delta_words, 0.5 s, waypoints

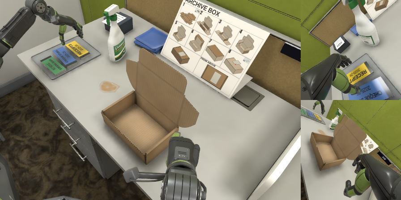R 72 608 308, 5 97 24, 17 -25 95, 32, tips 16 15 108, 16 79 109, 7 44 75, -10 41 66, -21 39 59. L -371 684 975, -1 100 -1, -74 -1 -67, 79, tips 14 0 124, 21 -94 126, 4 -94 125, -12 -94 122, -27 -96 107. Base. Camera 781, 1 76 65, 100 -1 0

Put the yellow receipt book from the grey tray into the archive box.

R right 4 near 4 tipleft 1 open 1t500500500i500501502m500500500r500500499l501500500 L left 3 down 1 away 7 ccw 1 tipleft 1t500499500i500500500m500500500r500500500l500500500 B500500500
